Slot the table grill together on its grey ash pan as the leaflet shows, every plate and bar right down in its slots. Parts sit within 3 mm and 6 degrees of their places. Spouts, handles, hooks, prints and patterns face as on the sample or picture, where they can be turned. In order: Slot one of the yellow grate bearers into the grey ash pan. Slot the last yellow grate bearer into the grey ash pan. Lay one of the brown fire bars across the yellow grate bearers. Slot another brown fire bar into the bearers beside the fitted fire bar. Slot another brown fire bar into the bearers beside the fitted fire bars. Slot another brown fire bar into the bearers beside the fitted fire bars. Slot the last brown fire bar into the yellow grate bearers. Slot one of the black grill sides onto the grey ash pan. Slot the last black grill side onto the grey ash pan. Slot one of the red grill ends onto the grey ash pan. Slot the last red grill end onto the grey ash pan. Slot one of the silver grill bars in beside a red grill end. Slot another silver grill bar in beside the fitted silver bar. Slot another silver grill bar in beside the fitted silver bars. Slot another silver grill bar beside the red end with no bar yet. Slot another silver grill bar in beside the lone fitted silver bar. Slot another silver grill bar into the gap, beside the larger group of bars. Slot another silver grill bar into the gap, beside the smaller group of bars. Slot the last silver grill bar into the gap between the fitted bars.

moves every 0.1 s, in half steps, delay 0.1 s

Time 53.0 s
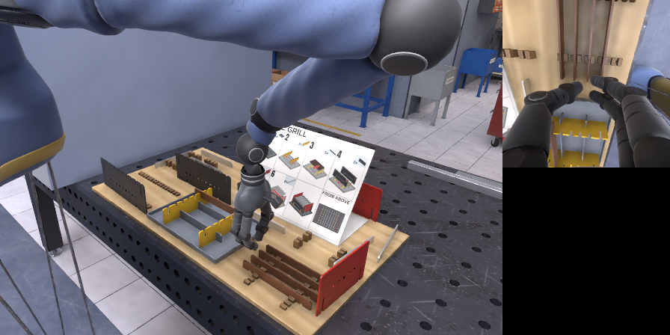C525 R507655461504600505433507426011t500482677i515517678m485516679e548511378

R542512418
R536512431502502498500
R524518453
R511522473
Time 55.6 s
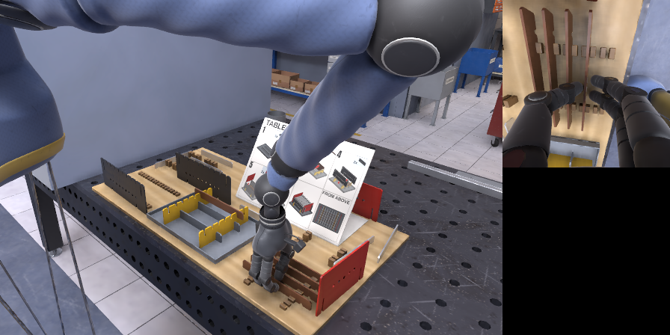C525 R518668440507600507433510427011t500482677i515517678m485516679e543507360

Rt500505500i500495500m500494500
R498502498
Rt500505500i500495500m500494500
R498504500t500505500i500495500m500494499
Rt500500499i500495500
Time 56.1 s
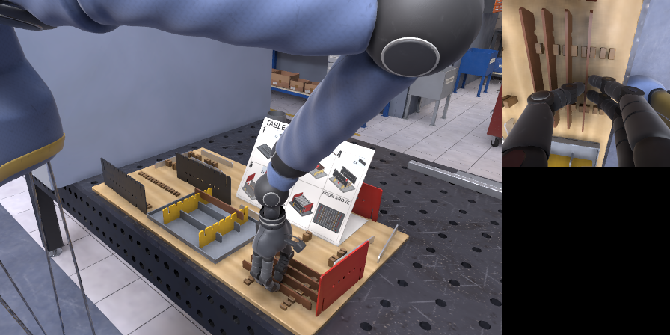C525 R518668440507600507433510427003t500486677i515512678m485511679e543507360

Rt500503499i500498499m500497499
Rt500507497i500496498m500494498
Rt500513495i500494497m500492497
R498498500t500513494i500493496m500491495
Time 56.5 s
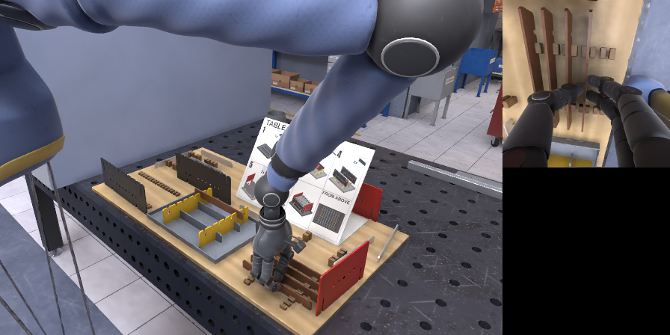C525 R518669440507600507433510427001t500487677i515510678m485510679e543508361

R498494500i500492496m500490495
R498478502
R493462505i500491497m500489496
R479454527t500511495
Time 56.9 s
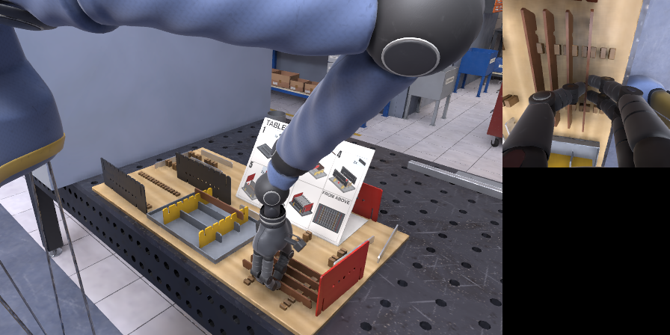C525 R518667440507600507433510426000t500489676i515510678m485510678e542507359

R465454551
R451458571
R446462580
R446466582498500502500e526512588
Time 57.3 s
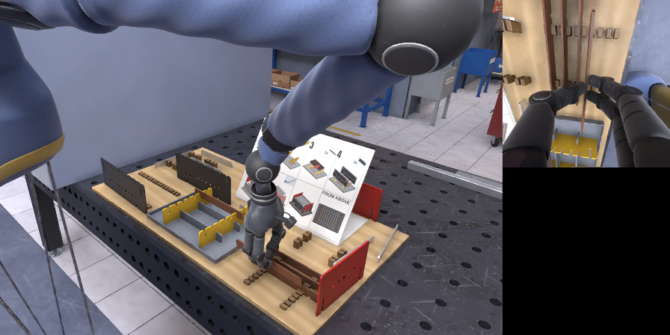C525 R512657450507600507433510427000t500489676i515510678m485510678e544508364

R444466582e522510597
R438468591
R438478589498500502500
R441490585498500502500
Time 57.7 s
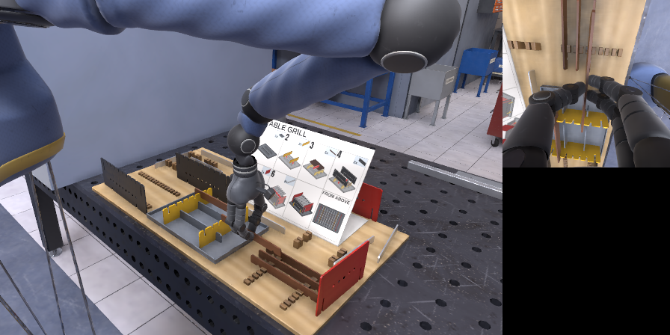C525 R500650469506600506433509427000t500489676i515510678m485509678e550511387

R441494585
R441496585498500502500e500510622
R441496585e493506623
R441494585e489506616
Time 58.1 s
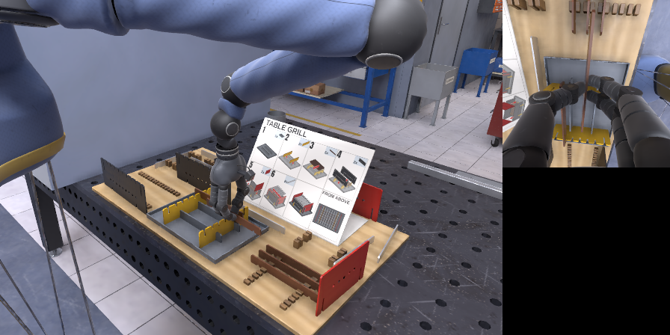C525 R488648488505600505433507426000t500489676i515510678m485509678e551516415

R439496583e484508609
R447496576e480508596
R454500565e481506578
R471510542
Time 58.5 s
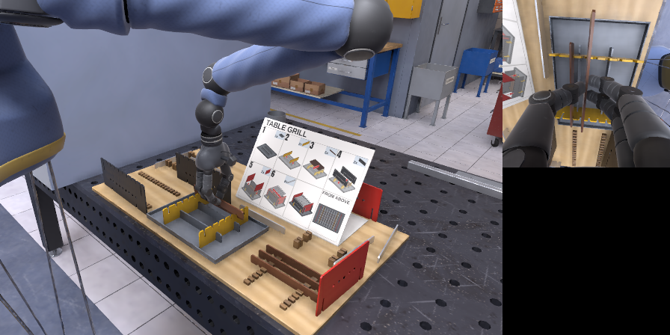C525 R476648507505600504432506427000t500489676i515510678m485509678e548518442

R484518520
R493516505
R498510500
R498506498
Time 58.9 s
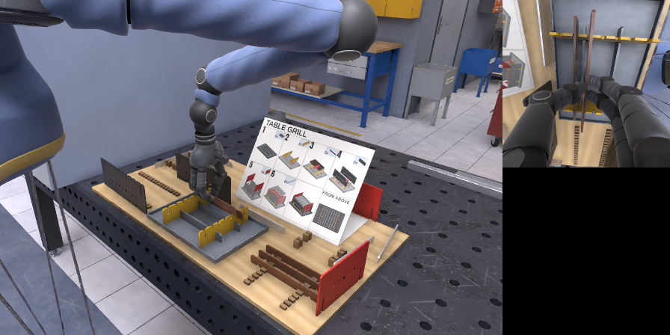C525 R472651513505600504432506427000t500489676i515510678m485509678e545520450

R496502499
hold
R496500499
hold
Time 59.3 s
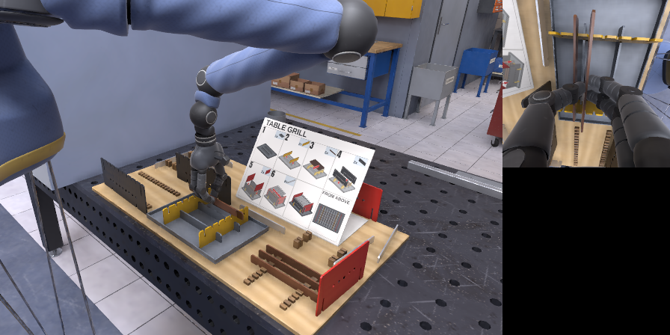C525 R472651513505600504433506426000t500489676i515510678m485509678e545521450

hold
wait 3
R496500497
hold
hold
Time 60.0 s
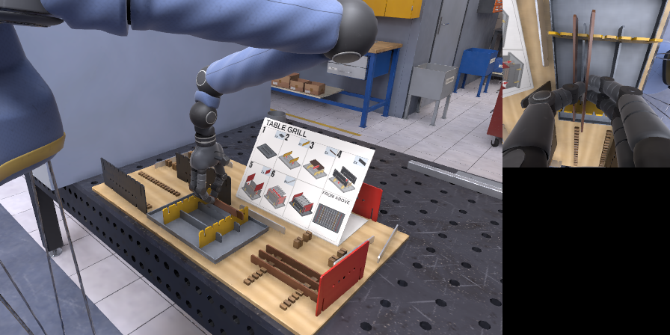C525 R472652513505600504433506426000t500489676i515510678m485509678e545521450

hold
R498502498498498502500
R498506498498494502500
R498512500
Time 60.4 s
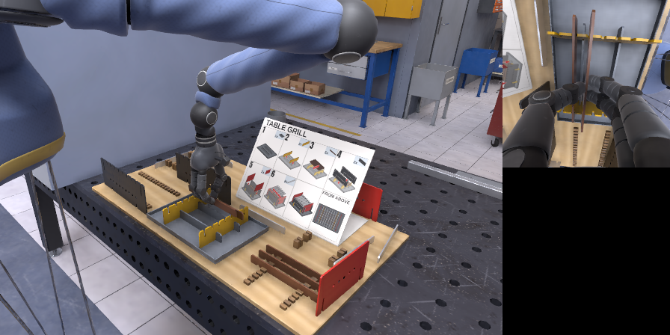C525 R472652513504600503433505426000t500489676i515510678m485509678e545521450

R498518500t500511496i500490496
R498520500
R498518500
R498514498
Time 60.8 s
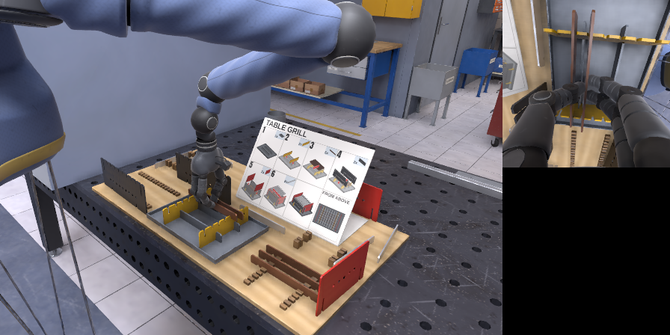C525 R472656513504600503434505425000t500488677i515510678m485509678e544523450

R496508497
hold
hold
Rt500509496i500493497m500493497
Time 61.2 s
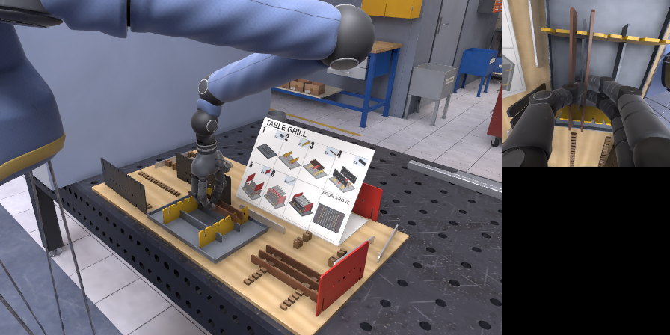C525 R472657513504600503434505425000t500488677i515510678m485509678e544524450

R496500497t500503499i500498499m500498499
R496498497t500499500i500501500m500501500
R495494495t500498500i500502500m500502500
R495480495t500497500i500503500m500503500
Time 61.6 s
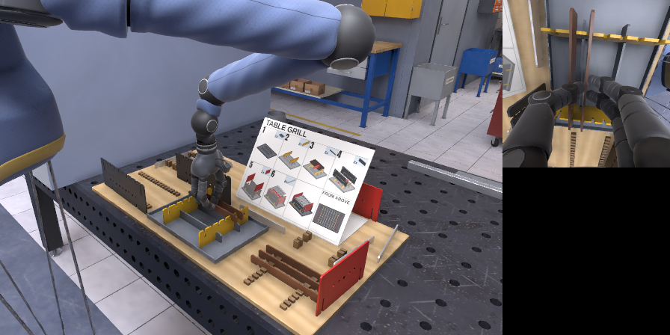C525 R472657513504600503434505425001t500486677i515511678m485510679e544524450

R499464494t500497499i500505500m500505500e508470489
R514458478498500500500t500496499i500505500m500506500e516466466
R529464460t500497500e523472435
R547484439500502500500t500499500e526476405
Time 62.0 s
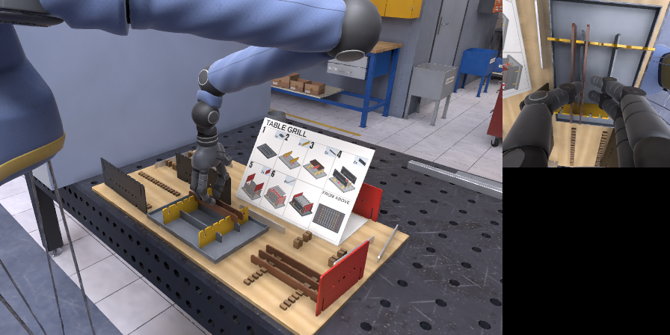C525 R474649509504600503434505425010t500482677i515515678m485515678e546520447

R557504425
R560512421502500498500
R560512419
R560512421502502498500
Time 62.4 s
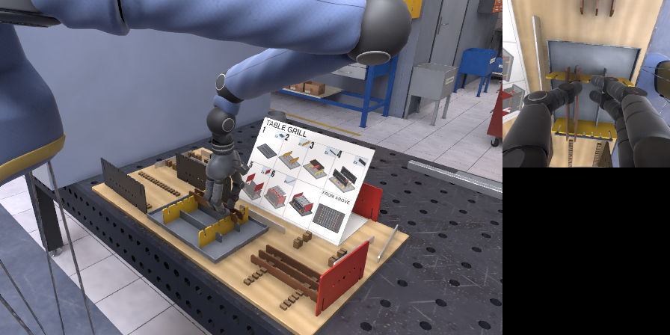C525 R485650495504600504434506425012t500482677i515517678m485517679e551517424

R560516421
R560516421503500496500
R560516421
R560516421
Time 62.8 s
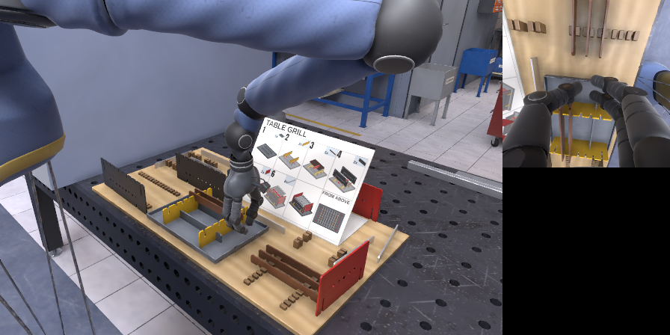C525 R500653475506600506434508425012t500482677i515517678m485517679e551514397

R560516421502502498500
R560514421
R558514423502500498500
R554514430
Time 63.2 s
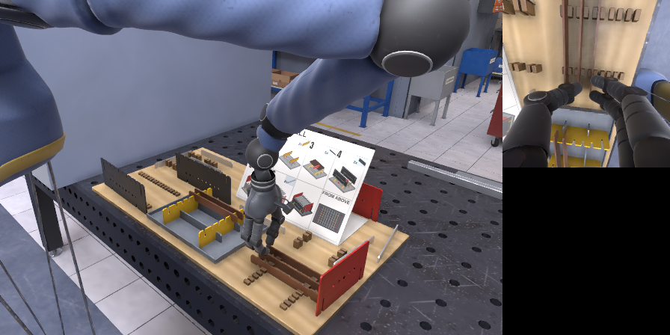C525 R514656457506600506433509426012t500482677i515517678m485517679e547510373

R545514441
R529518460500502498500
R516520480
R503518492
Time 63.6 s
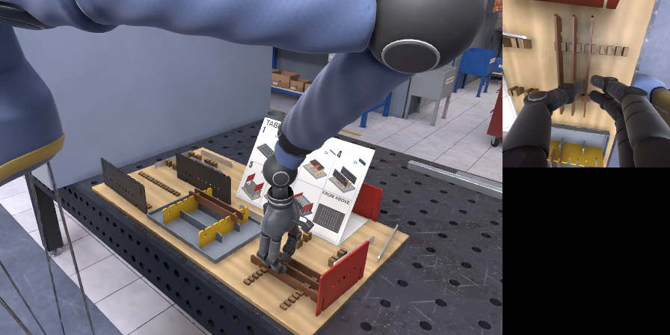C525 R523660446507599507433510427012t500482677i515517678m485517679e543506359

R498512498500500500500
hold
R496502499
hold
